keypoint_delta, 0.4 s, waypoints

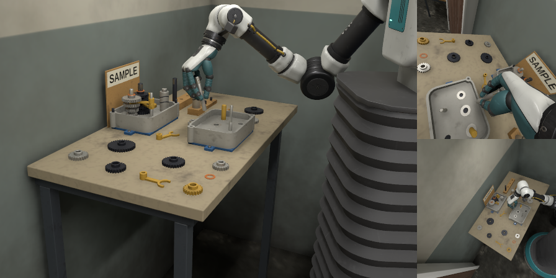R -6 344 1232, 20 97 -12, -93 16 -32, 3, tips 15 37 124, 24 54 125, 6 56 126, -10 43 56, -22 41 51. Base. Camera 1261, 1 36 93, 100 -4 0

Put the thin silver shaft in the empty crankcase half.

R507531454506497494515497496t499508497i499498499m500495498r500500500l500500500 B500500500
